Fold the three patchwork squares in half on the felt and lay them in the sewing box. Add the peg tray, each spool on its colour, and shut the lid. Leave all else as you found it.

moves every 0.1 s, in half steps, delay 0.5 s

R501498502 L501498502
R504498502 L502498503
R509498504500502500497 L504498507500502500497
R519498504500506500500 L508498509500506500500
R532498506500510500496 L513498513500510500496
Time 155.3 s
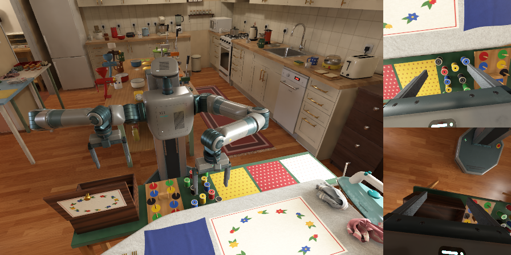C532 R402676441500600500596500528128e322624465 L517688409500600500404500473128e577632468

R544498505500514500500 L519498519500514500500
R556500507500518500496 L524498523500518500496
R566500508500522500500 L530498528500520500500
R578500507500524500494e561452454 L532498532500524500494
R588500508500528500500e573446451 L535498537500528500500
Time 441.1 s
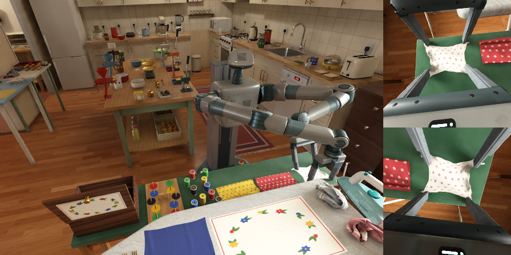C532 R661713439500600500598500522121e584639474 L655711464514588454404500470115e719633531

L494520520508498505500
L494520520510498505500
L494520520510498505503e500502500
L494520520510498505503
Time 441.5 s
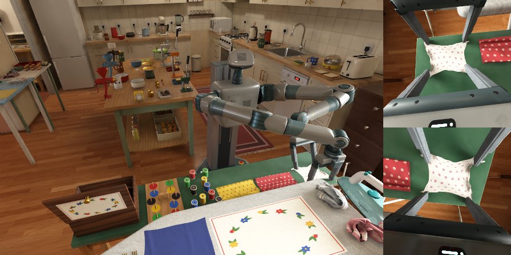C532 R661713439500600500598500522121e584639474 L654711465515588455405500470115e719633531

L494520520508496505500
L494520520
L494520520
L494520520508498505500
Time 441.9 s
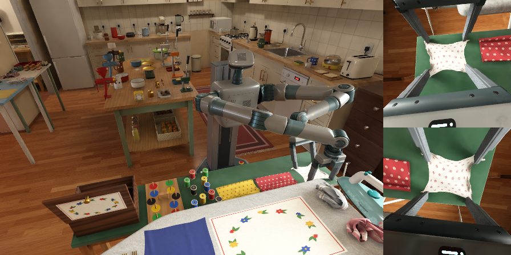C532 R661713439500600500598500522121e584639474 L654711466515588456405500469117e719633531

L494520520
L494520520510498505500
L494520520
L494520520
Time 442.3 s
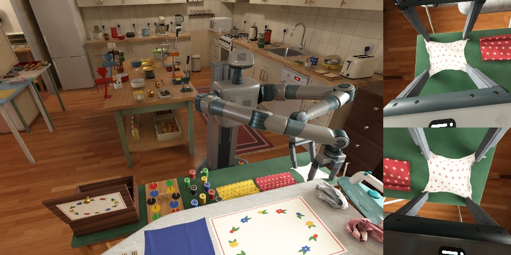C532 R661713439500600500598500522121e584639474 L654711467515589457405500468118e718632531

L494520520508496505500
L496520519508496505497
L496520519
hold
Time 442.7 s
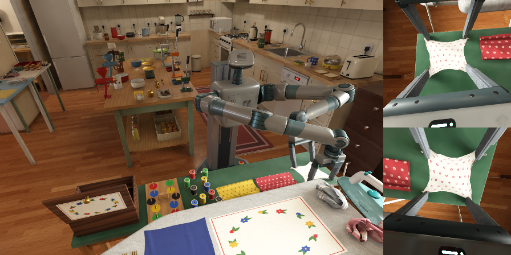C532 R661713439500600500598500522121e584639474 L653711468515589457406500467118e718632531

L496520517
L496520517
L496520517508496505503
hold
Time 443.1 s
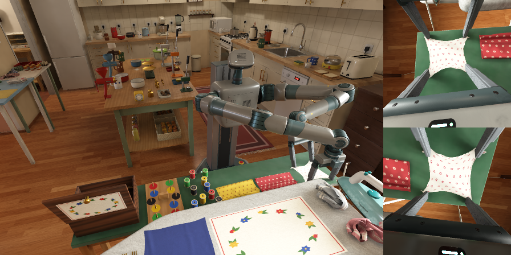C532 R661713439500600500598500522121e584639474 L653711469515590458406500466115e718632531

hold
hold
hold
hold
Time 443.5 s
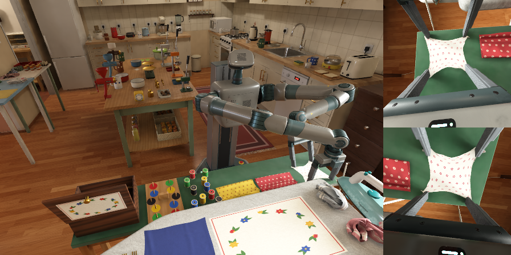C532 R661713439500600500598500522121e584639474 L653711470515590458406500467114e718632531

L499518510
L500518507
L501518502
L502516496
L504516491
L506514484
L509514480
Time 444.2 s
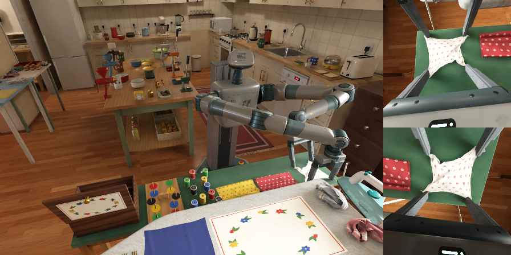C532 R661713439500600500598500522121e584639474 L653712470515590459406501467117e718632531

L506512480
L507510481
L504508483
L502504489
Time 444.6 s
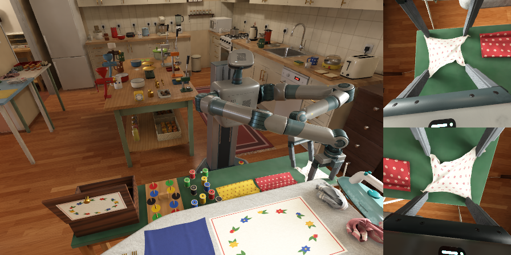C532 R661713439500600500598500522121e584639474 L653712470515591461406501466117e718632531

L500496493
L500488496
L499480498
L500476500
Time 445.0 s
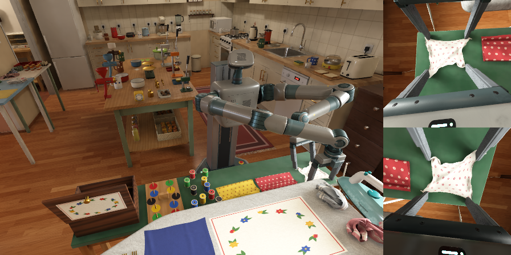C532 R661713439500600500598500522121e584639474 L654712467515591462406501465117e718632530

L500478500500500500488
L504484500500496500500e498486504
L508488497497488499471
L513492499496480498500
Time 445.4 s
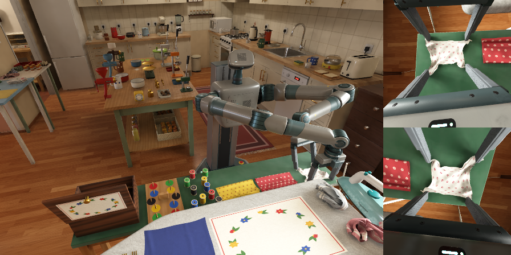C532 R661713439500600501598500522121e584639474 L654711466514591462406500465118e718632530

L515494498496476498488
L515496498496476498500
L512498497496478498500
L509500499
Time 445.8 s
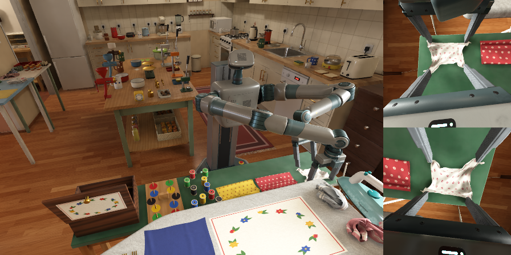C532 R661713439500600500598500522121e583639474 L655708466514591462407499464092e718630532

L504500500
hold
hold
hold
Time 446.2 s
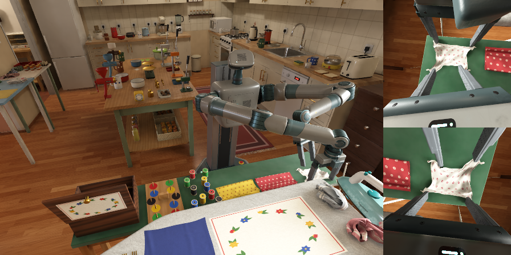C532 R661713439500600500598500522121e584639474 L658707466520590462412499452072e717628531

L497500492500506500492
L495500484497514499477
L493502471496526498500
L492502465496532498492
L492504465496532498500
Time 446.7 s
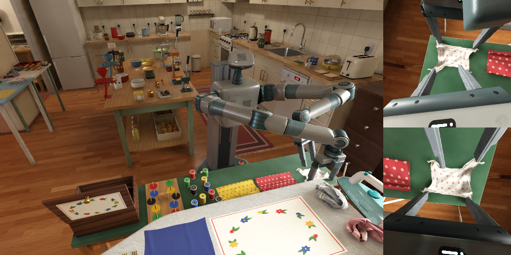C532 R661713439500600500598500522121e584639474 L659707465522590462414499448072e716629530

L492506469496528498500
L495510482497518499500
L496516490
L498520497e501512497
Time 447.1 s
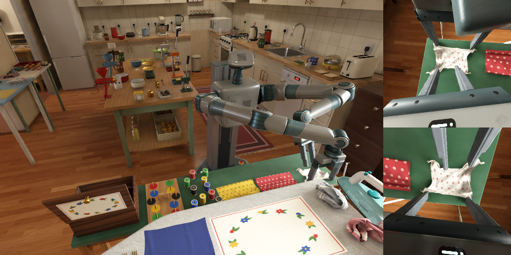C532 R661713439500600500598500522121e583639474 L658707463519589459410499456041e717629530

L499524498e500510496
L500522500
L500518500
hold
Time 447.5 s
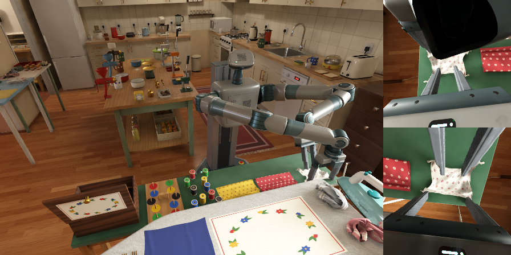C532 R661713439500600500598500522121e583639474 L657708458514588455405500469041e718631531

hold
hold
L498512501
hold
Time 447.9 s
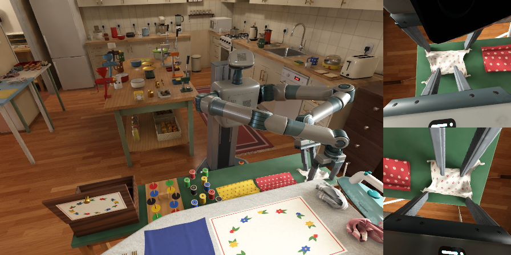C532 R661713439500600500598500522121e583639474 L657711458514588455405499470041e718633531

L498512504
L497512507
L496512509
L496512512504502502500
L494514516
L493514519
L493514519507500503500
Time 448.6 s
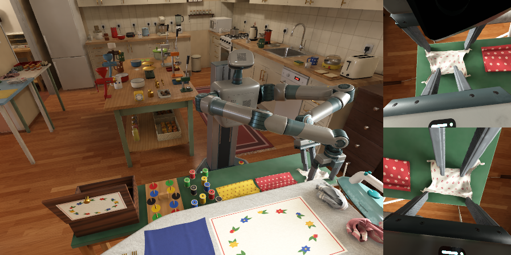C532 R661713439500600500598500522121e584639474 L657711458514588454405500470041e718633531

L493514519507500503500
L493514519
L492514521507502503500
L494514520
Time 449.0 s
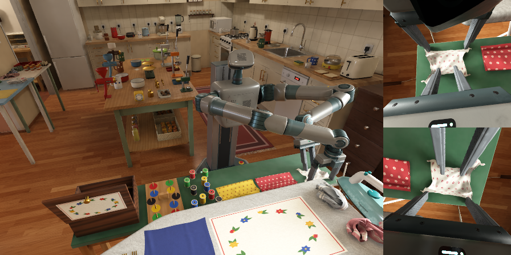C532 R661713439500600500598500522121e584639474 L657711459514588454404500471041e719633531

L493514519
L494514516
L494514516507500503500
hold
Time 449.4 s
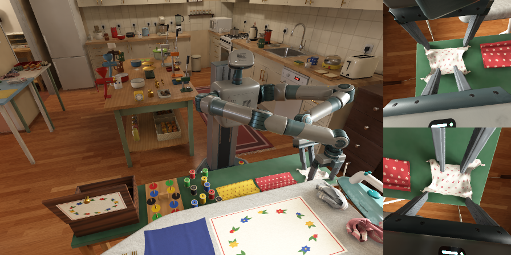C532 R661713439500600500598500522121e584639474 L656711460513588455404500472041e719633532

L496512512
hold
hold
hold
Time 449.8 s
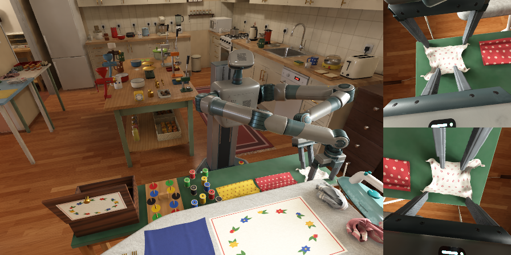C532 R661713439500600500598500522121e584639474 L656711462513588455404500473041e719633532

hold
L496512509
hold
L496512512
hold
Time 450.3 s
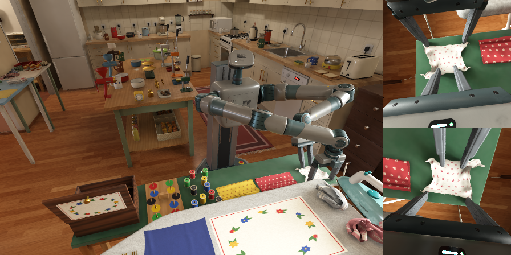C532 R661713439500600500598500522121e584639474 L655711463512589456404500473041e719633532

L496512512
L494512513
L494512516
L494512516507500503500
L494514516
L494514516
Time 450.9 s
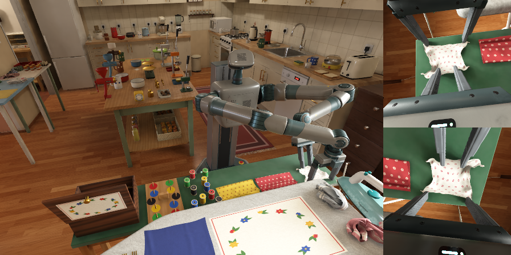C532 R661713439500600500598500522121e584639474 L655711464512589456404500473041e719633533

L493512519
L493512519
L493514519507498503500
L493514519
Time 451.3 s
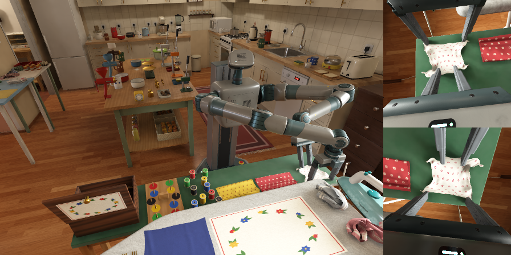C532 R661713439500600500598500522121e584639474 L655711465512589456404500473041e719633533

L493514519
L493514519
L494514516
L494514516507500503500
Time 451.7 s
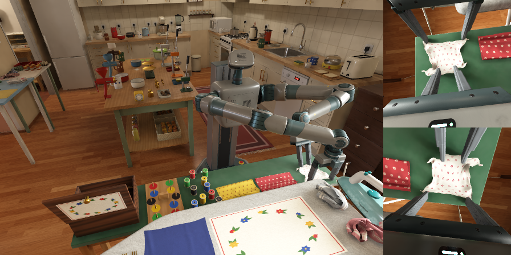C532 R661713439500600500598500522121e584639474 L654711466512590457404500473041e720633533

L494514516
hold
L494512513
L496512512
